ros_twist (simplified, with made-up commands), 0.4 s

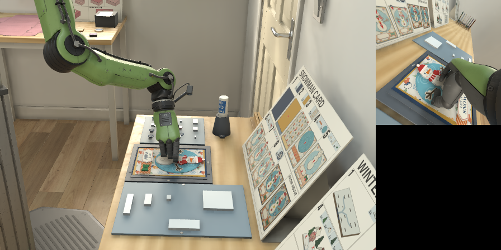R 263 -490 4, 12 -4 -99, -57 -82 -4, 12, tips 17 28 106, 18 66 107, 6 43 74, -10 40 66. Base. Camera -396 -1329 645, 57 69 -45, 77 -63 2

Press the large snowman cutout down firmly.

twist: {linear: {x: 0.000, y: -0.001, z: 0.006}, angular: {x: 0.00, y: 0.00, z: 0.00}}
gripper: {position: 0.013}
thumb: {thumb_x: 0.000, thumb_y: 0.000, thumb_z: 0.000}
index: {index_x: -0.002, index_y: 0.002, index_z: 0.004}
middle: {middle_x: 0.000, middle_y: 0.000, middle_z: 0.000}
ring: {ring_x: 0.000, ring_y: 0.000, ring_z: 0.000}
cmd_vel: {linear: {x: 0.000, y: 0.000}, angular: {z: 0.000}}
